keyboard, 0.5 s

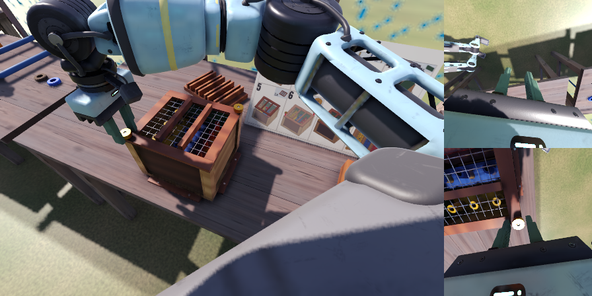R -213 315 296, -2 100 -2, -33 -2 -94, 33. L -503 164 43, 1 100 1, -67 0 75, 30. Base. Head -29 52. Camera 479, 0 78 62, 100 0 0

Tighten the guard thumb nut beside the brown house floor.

R> s1 k1 e33 x15
